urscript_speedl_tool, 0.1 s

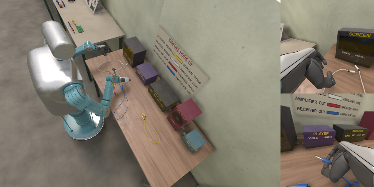R 5 1139 802, 9 82 56, 99 -2 -14, 1, tips 18 34 106, 18 57 108, 6 44 65. L -191 1080 1068, 63 76 -16, -24 0 -97, 15, tips 17 -26 106, 17 -68 108, 6 -44 74. Base. Camera 1196, 11 86 50, 99 -13 0

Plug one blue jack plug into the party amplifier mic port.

speedl(in_tool([-0.138, 0.173, -0.135, -0.27, 0.03, 0.45]), a=5) # right
rq_move(255) # right
set_thumb([0.000, 0.000, 0.000]) # right
set_index([0.000, 0.000, 0.000]) # right
set_middle([0.000, 0.000, 0.000]) # right
speedl(in_tool([0.000, 0.000, 0.000, 0.00, 0.00, 0.00]), a=5) # left
rq_move(214) # left
set_thumb([0.000, 0.000, 0.000]) # left
set_index([0.000, 0.000, 0.000]) # left
set_middle([0.000, 0.000, 0.000]) # left
set_base([0.000, 0.000, 0.00])
